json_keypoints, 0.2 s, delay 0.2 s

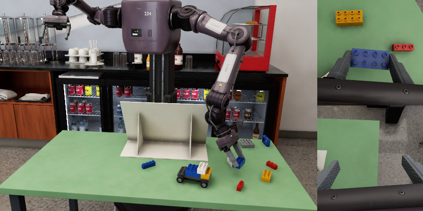R 344 -393 546, 60 27 -75, 46 -89 4, 110. L 341 568 73, 8 56 -82, 99 -16 -1, 63. Base. Camera 1428 721 633, -86 -42 -29, -44 90 1
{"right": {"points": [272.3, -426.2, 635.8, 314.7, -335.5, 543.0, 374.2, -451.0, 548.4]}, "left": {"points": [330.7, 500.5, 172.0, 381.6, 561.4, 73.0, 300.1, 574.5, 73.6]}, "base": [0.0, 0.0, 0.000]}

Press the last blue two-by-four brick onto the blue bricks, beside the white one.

{"right": {"points": [273.1, -426.9, 635.4, 315.5, -336.1, 542.7, 375.0, -451.6, 548.0]}, "left": {"points": [391.3, 422.8, 216.9, 428.7, 491.0, 118.6, 356.4, 492.5, 118.8]}}
